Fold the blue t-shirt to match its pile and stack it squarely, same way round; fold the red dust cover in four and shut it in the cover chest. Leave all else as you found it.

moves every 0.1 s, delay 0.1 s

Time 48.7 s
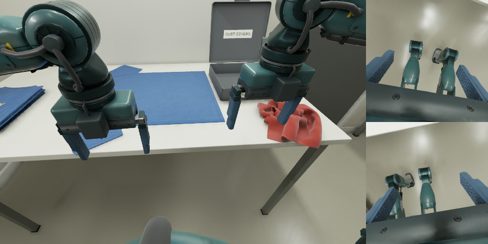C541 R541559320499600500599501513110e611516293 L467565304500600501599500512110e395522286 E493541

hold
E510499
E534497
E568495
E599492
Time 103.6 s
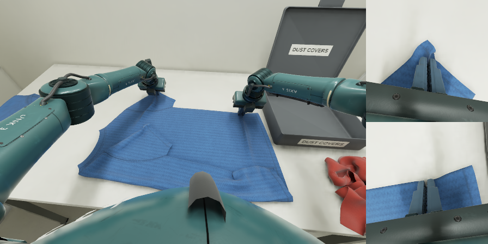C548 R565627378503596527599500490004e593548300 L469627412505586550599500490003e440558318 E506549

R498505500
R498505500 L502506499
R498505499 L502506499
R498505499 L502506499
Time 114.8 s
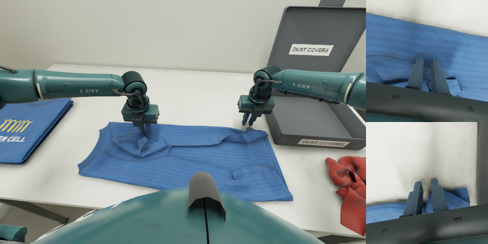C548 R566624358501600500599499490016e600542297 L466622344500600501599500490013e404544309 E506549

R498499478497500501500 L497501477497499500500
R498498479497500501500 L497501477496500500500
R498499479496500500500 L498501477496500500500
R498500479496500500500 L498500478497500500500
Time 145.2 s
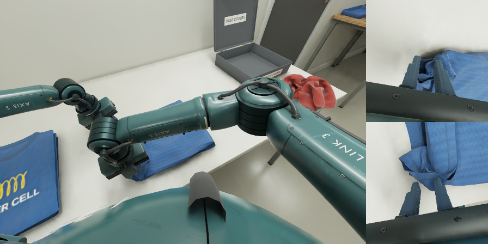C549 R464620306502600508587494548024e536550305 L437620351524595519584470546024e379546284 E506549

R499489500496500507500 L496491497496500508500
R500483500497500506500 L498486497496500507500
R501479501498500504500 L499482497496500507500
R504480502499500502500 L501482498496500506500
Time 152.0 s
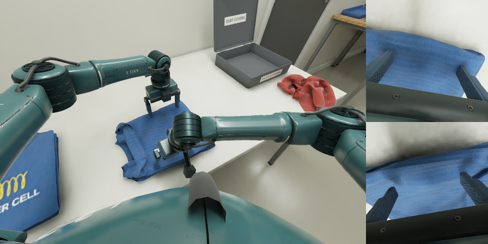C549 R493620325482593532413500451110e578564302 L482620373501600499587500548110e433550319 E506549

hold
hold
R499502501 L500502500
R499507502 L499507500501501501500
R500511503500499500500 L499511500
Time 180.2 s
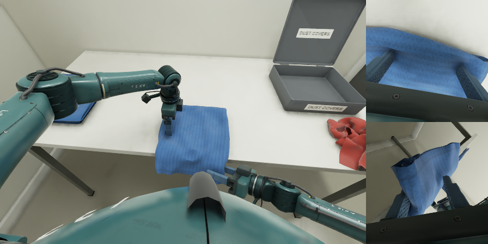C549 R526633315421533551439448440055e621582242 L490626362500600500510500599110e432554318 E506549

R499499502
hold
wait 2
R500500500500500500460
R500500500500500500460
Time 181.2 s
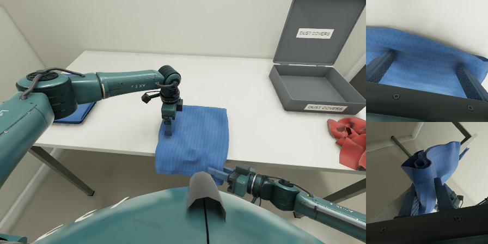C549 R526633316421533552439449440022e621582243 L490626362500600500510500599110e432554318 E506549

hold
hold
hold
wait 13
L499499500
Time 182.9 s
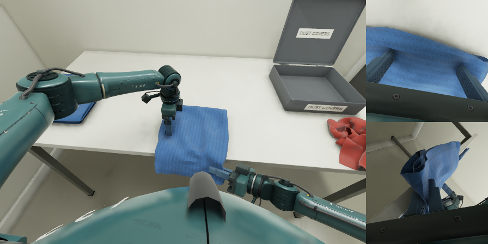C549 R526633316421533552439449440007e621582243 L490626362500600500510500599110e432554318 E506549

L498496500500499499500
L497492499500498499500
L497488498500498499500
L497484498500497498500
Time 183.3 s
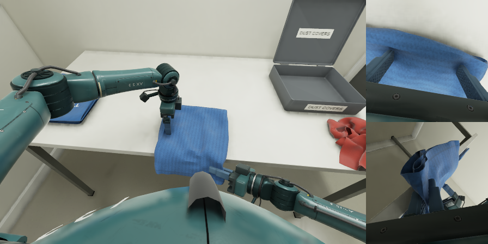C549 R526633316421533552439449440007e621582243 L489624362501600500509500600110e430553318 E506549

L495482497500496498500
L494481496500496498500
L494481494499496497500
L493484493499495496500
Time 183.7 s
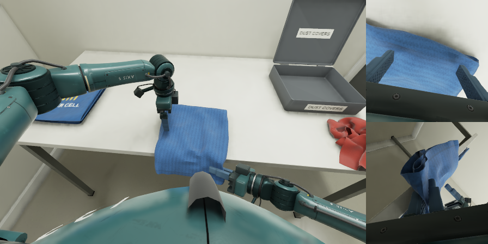C549 R526633316421533552439449440007e621582243 L487616360504600501503499600110e425550317 E506549

L492489493499494496500
L491494490499494493500
L490497488499493490500
L488498485499492489500
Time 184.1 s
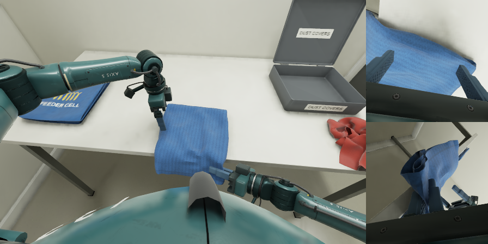C549 R526633316421533552439449440007e620582243 L483611356513599500494501600110e416549314 E506549

L488498483498493489500
L488499481498493489500
L487499479498493489500
L487498477498493489500
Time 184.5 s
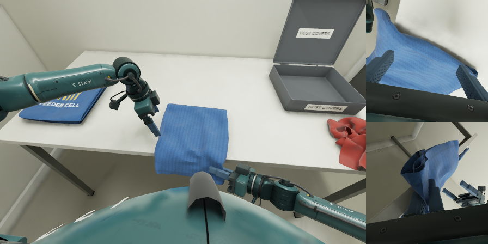C549 R526633316421533552439449440007e621582243 L477610347531595501482505598110e398551304 E506549

L486498477498493489500
L487499477499493489500
L487499476499493489500
L488500476498493489500
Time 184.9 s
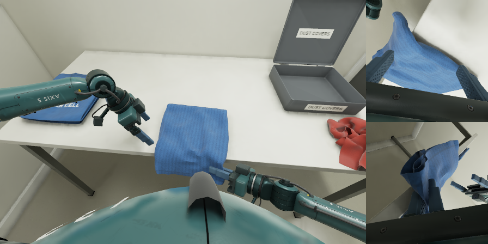C549 R526633316421533552439449440007e621582243 L471610338545589503474510596110e388552294 E506549

L489499477498492488500
L490499478498493489500
L490500479498493489500
L493500482499493489500
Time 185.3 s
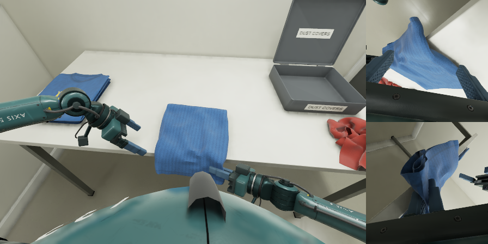C549 R526633316421533552439449440007e621582243 L467609328559581507465518592110e378551280 E506549

L495500483499493489500
L496500485498493489500
L498501488498493489500
L499503490499493489500
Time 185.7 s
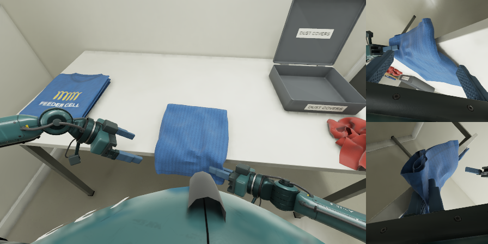C549 R526633316421533552439449440007e621582243 L464609321571570512459526588110e372548269 E506549

L499506490499493489500
L500509491498493490500
L500512492499493490500
L500514492499493490500
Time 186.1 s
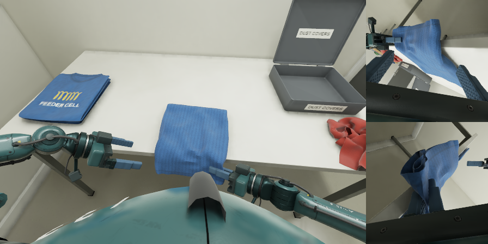C549 R526633316421533552439449440007e621582243 L464612317579558519455535582110e370547263 E506549

L500516492499493490500
L500517494499494490500
L500519494499494490500
L501517495499494491500
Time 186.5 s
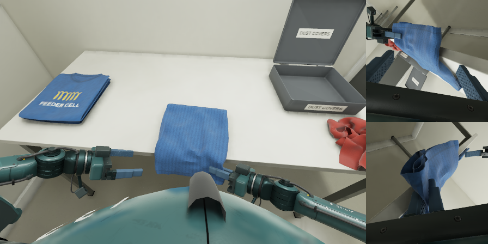C549 R526633316421533552439449440007e621582243 L464620314585545526453544577110e370551260 E506549

L501514497499495493500
L501511498499496494500
L501510498500496495500
L501507499500497496500e502508498
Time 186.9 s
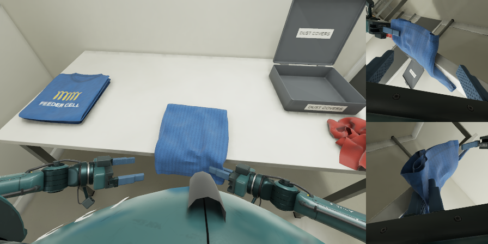C549 R526633316421533552439449440007e621582243 L464626313587536532452550572110e371559258 E506549

L501505499500498497500
L500503500
hold
hold
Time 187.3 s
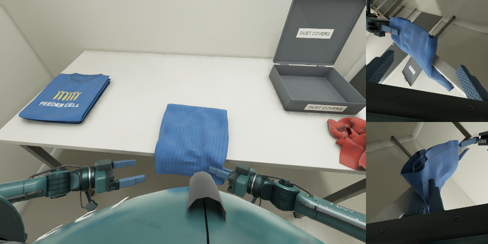C549 R526633316421533552439449440007e621582243 L465628313588533535452551571110e372562257 E506549

hold
L500500501500500500460
L500501503
L501503504
L501503504
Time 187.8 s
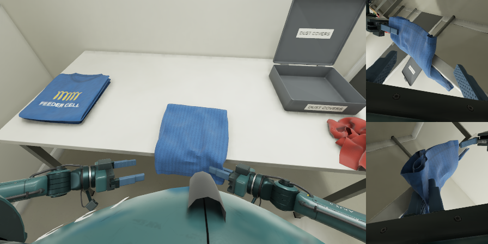C549 R526633316421533552439449440007e621582243 L465628314588533535452551571096e372562257 E506549

L501503505
L501503505
L501503505
L501503504
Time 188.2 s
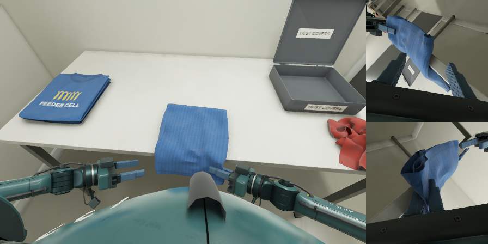C549 R526633316421533552439449440007e621582243 L465629316588533534452551571070e373564258 E506549

L501503505
L501503505
L502503504500501500500
L502503504
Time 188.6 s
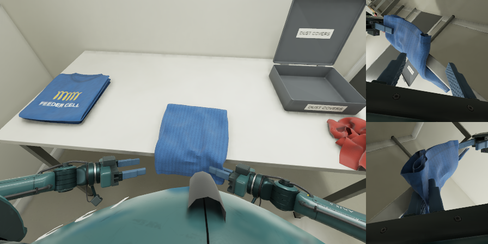C549 R526633316421533552439449440007e621582243 L466631318588533534453552571070e374565259 E506549

L502503505
L503503504
L503502504
L503502503
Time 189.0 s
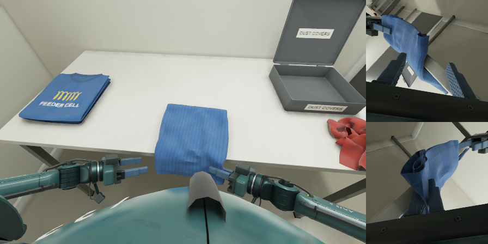C549 R526633316421533552439449440007e621582243 L467632320588533534453552572070e375567261 E506549

L504503502
L505502502
L505501501
L505501501
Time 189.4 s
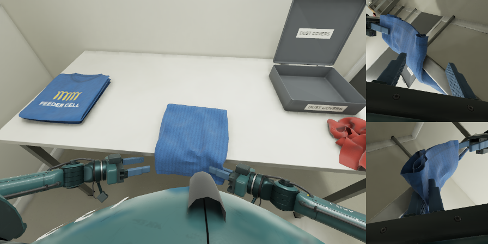C549 R526633316421533552439449440007e621582243 L469633321588533534453552572070e376569262 E506549

L506500500
L506500500
L506500500
L505501500
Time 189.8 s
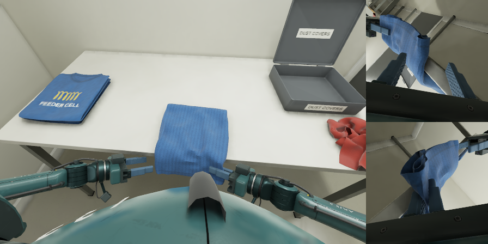C549 R526633316421533552439449440007e621582243 L471633321588533534453552572070e377570263 E506549

L505501500499500500500
L505500500
L506500500
L506500500
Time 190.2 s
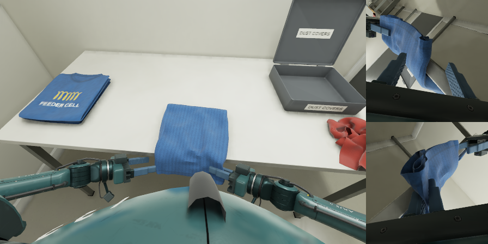C549 R526633316421533552439449440007e621582243 L474633321588533533453552571070e378571263 E506549

L506500500
L506500499
L505500499
L505500500
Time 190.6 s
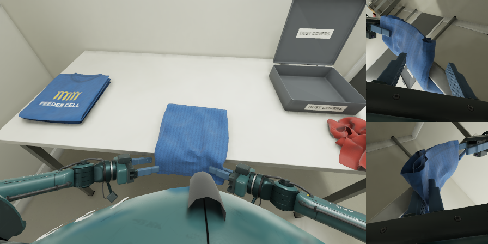C549 R526633316421533552439449440007e621582243 L476633321588533533453552571070e379573264 E506549

L506500500
L506500500
L506500499
L506500499
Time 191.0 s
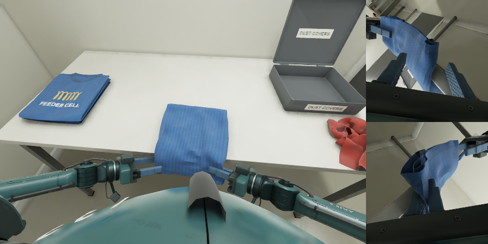C549 R526633316421533552439449440007e621582243 L479633321588533534453552571070e379574265 E506549

L505500499
L505500500
L506500500
L506500499
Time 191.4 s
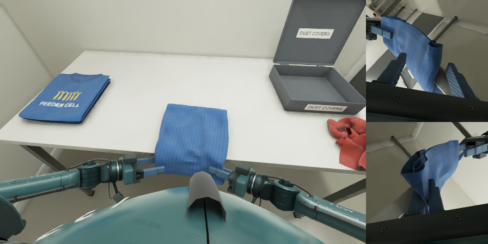C549 R526633316421533552439449440007e621582243 L481633321588533533453552571070e381575266 E506549

L505500499
L505500499
L506500500
L506500500
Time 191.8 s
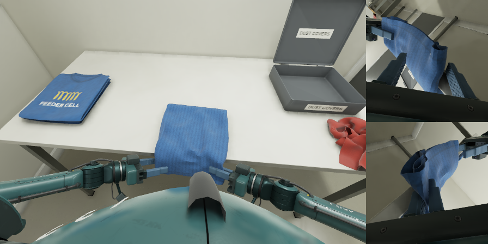C549 R526633316421533552439449440007e621582243 L484633320588533533453552571070e381576266 E506549

L505500500
L506500499
L506500499
L506500499
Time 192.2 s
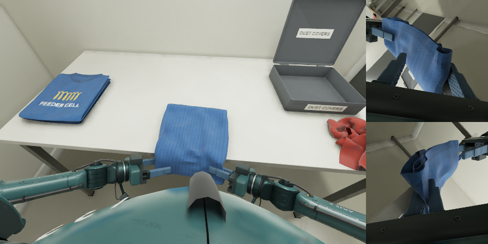C549 R526633316421533552439449440007e621582243 L486633320588533533453552571070e382577267 E506549

L505500499
L505500499
L506500499
L506499499
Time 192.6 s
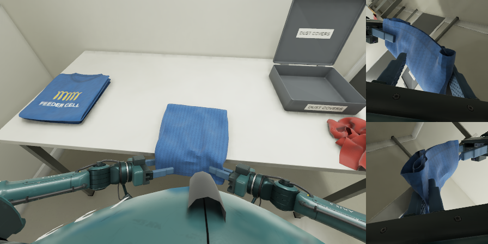C549 R526633316421533552439449440007e621582243 L488633320588534534453552571070e383579267 E506549

L506499499
L505500499
L504501499
hold
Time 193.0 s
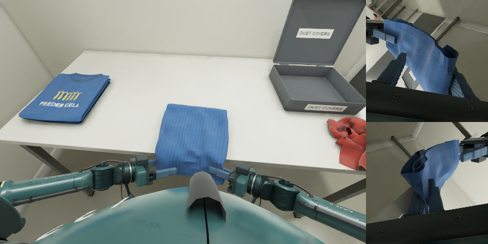C549 R526633316421533552439449440007e621582243 L491633319588533534453552571070e384580268 E506549

L500500500
hold
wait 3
L501499501501500500500
L501498502
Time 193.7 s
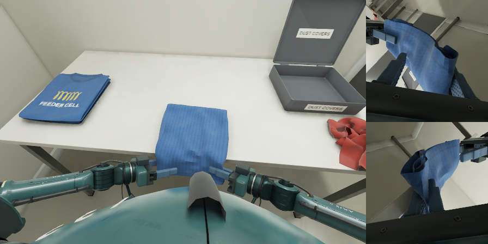C549 R526633316421533552439449440007e621582243 L491633319588533534453552571070e385580268 E506549

L502497502
hold
L501498501
L501498501501500500500
L500500500500500500500
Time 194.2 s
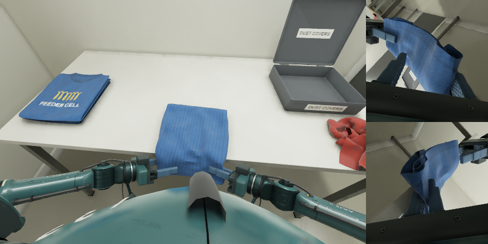C549 R526633316421533552439449440007e621582243 L491632320588534534453552571070e385580269 E506549

hold
hold
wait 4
L500500500501500500460
L500500500501500500460
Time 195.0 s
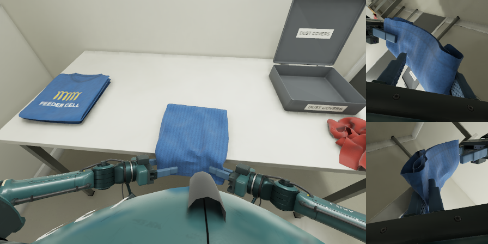C549 R526633316421533552439449440007e621582243 L491632320588534534453552571068e385580269 E506549

L500500499500500500460
L500500499500500500460
L500500500500500500460
L500500500500500500463
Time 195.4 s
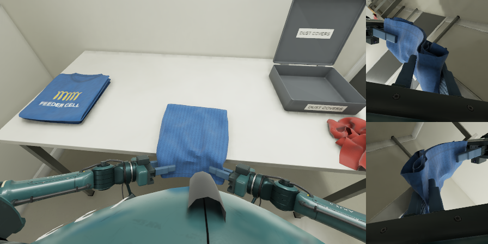C549 R526633316421533552439449440007e621582243 L491632320588533534453551572032e385580268 E506549

hold
hold
hold
hold
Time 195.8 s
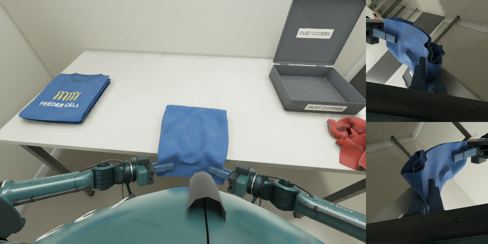C549 R526633316421533552439449440007e621582243 L491632320588533534453551572007e385580268 E506549

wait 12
L500500500500500500523
hold
hold
hold
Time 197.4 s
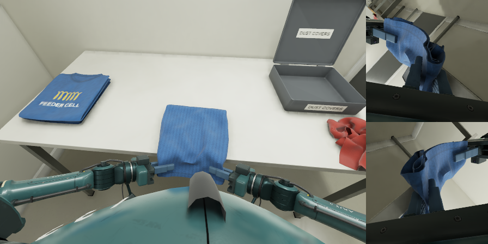C549 R526633316421533552439449440007e621582243 L491632320588533534453551572022e385580268 E506549

hold
hold
hold
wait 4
L499502500502500500500
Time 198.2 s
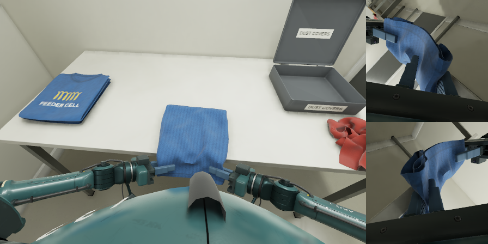C549 R526633316421533552439449440007e621582243 L491632320588533534453551572030e385580268 E506549

L497503501505500499500
L496504501508500499500
L495506501510500499500
L494507501511500499500
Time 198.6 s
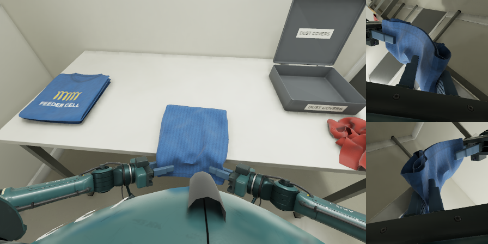C549 R526633316421533552439449440007e621582243 L490634320588529537453545576030e385583264 E506549

L494506501511500499500
L494506501511500499500
L494506501510500499500
L495505501509500499500
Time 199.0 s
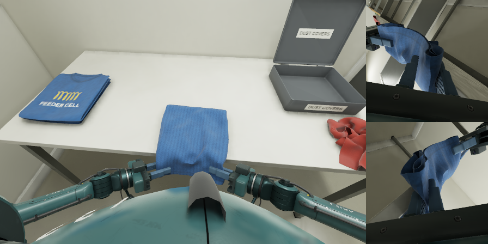C549 R526633316421533552439449440007e621582243 L487637321589522541454532583030e388589256 E506549

L496503501507500499500
L498502500
L500501500501500500500
hold
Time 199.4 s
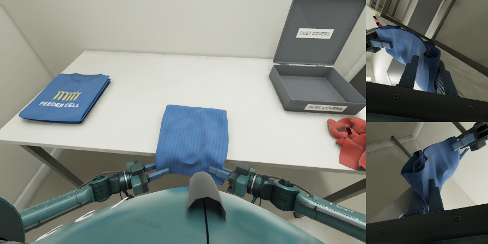C549 R526633316421533552439449440007e621582243 L486638321589517543454526585030e390592252 E506549

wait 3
L500500500500500500540
L500500500500500500540
L500500501500500499540
L501500501500500499540
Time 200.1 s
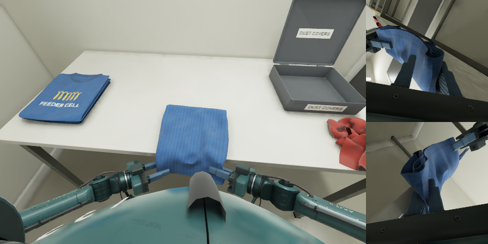C549 R526633316421533552439449440007e621582243 L486638321589517543454526585043e390592252 E506549

L501500501500500500538
hold
hold
L500501501
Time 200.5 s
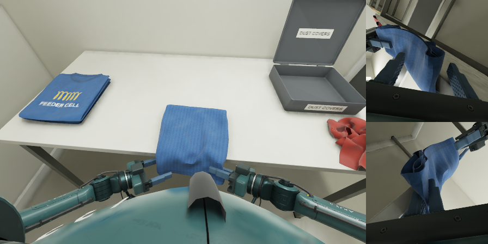C549 R526633316421533552439449440007e621582243 L486638321589517543454526585079e390592252 E506549

L501501501
L504500500
L505500499
L506500499
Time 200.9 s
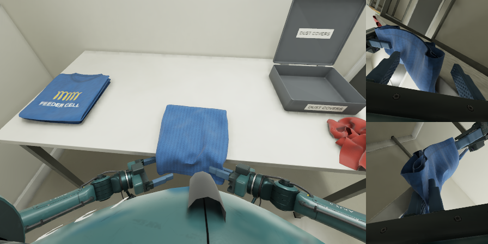C549 R526633316421533552439449440007e621582243 L487638322589517543454526585090e391592252 E506549

L506500499
L506499500
L505500500
L505500500
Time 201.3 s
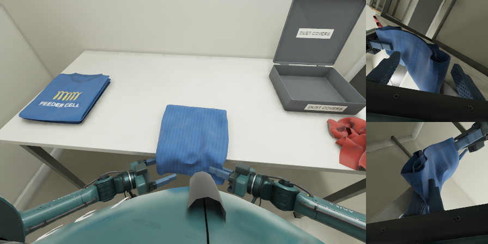C549 R526633316421533552439449440007e621582243 L489638321589517543454526585090e392594252 E506549

L506500499
L506500499
L506500500
L506500500
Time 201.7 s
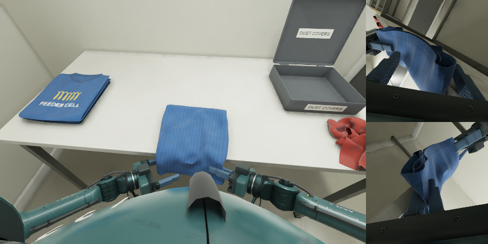C549 R526633316421533552439449440007e621582243 L492638321589517543454526585090e393595253 E506549

L505500499
L505500499
L506500500
L506500500
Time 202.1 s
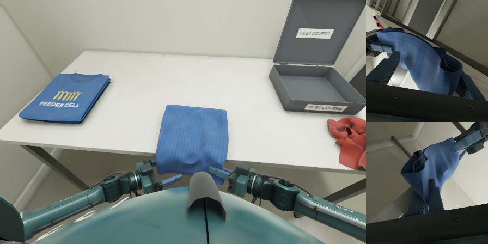C549 R526633316421533552439449440007e621582243 L494638321589517543454526585090e394596253 E506549

L505500499
L505500499
L506500500
L506500500
